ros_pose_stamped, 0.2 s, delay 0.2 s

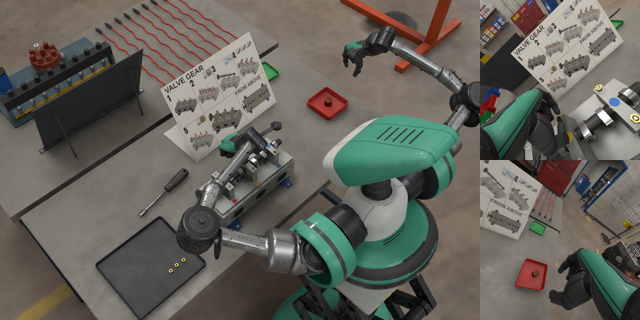R 472 -399 251, 0 0 -100, 97 -25 0, 23, tips 15 21 125, 15 73 125, 6 44 74, -10 40 66, -21 39 59. L 490 100 154, -2 -1 -100, -100 4 2, 7, tips 18 -31 106, 18 -63 108, 7 -43 74, -10 -40 66, -21 -39 59. Base. Camera -263 698 1404, 47 -38 -80, -65 -76 -2
right_pose: {position: {x: 0.4721, y: -0.3988, z: 0.2510}, orientation: {x: 0.791, y: 0.612, z: -0.001, w: 0.000}}
right_gripper: {position: 0.0228}
right_thumb: {thumb_x: 0.0149, thumb_y: 0.0206, thumb_z: 0.1247}
right_index: {index_x: 0.0150, index_y: 0.0732, index_z: 0.1251}
right_middle: {middle_x: 0.0058, middle_y: 0.0435, middle_z: 0.0743}
right_ring: {ring_x: -0.0096, ring_y: 0.0402, ring_z: 0.0656}
right_little: {little_x: -0.0213, little_y: 0.0389, little_z: 0.0594}
left_pose: {position: {x: 0.4897, y: 0.0995, z: 0.1540}, orientation: {x: 0.692, y: -0.722, z: -0.002, w: 0.009}}
left_gripper: {position: 0.0070}
left_thumb: {thumb_x: 0.0179, thumb_y: -0.0312, thumb_z: 0.1059}
left_index: {index_x: 0.0176, index_y: -0.0634, index_z: 0.1079}
left_middle: {middle_x: 0.0065, middle_y: -0.0432, middle_z: 0.0742}
left_ring: {ring_x: -0.0098, ring_y: -0.0399, ring_z: 0.0661}
left_little: {little_x: -0.0212, little_y: -0.0391, little_z: 0.0595}
base: {forward: 0.0000, left: 0.0000, turn_left: 0.000}

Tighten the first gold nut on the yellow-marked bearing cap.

right_pose: {position: {x: 0.4721, y: -0.3993, z: 0.2502}, orientation: {x: 0.791, y: 0.612, z: -0.001, w: 0.000}}
right_gripper: {position: 0.0226}
right_thumb: {thumb_x: 0.0150, thumb_y: 0.0206, thumb_z: 0.1247}
right_index: {index_x: 0.0150, index_y: 0.0734, index_z: 0.1252}
right_middle: {middle_x: 0.0057, middle_y: 0.0436, middle_z: 0.0745}
right_ring: {ring_x: -0.0097, ring_y: 0.0402, ring_z: 0.0651}
right_little: {little_x: -0.0207, little_y: 0.0392, little_z: 0.0596}
left_pose: {position: {x: 0.4874, y: 0.0993, z: 0.1535}, orientation: {x: 0.940, y: -0.341, z: -0.003, w: -0.001}}
left_gripper: {position: 0.0063}
left_thumb: {thumb_x: 0.0178, thumb_y: -0.0322, thumb_z: 0.1064}
left_index: {index_x: 0.0181, index_y: -0.0618, index_z: 0.1078}
left_middle: {middle_x: 0.0065, middle_y: -0.0433, middle_z: 0.0737}
left_ring: {ring_x: -0.0099, ring_y: -0.0398, ring_z: 0.0660}
left_little: {little_x: -0.0212, little_y: -0.0387, little_z: 0.0598}
base: {forward: -0.0001, left: 0.0001, turn_left: 0.000}
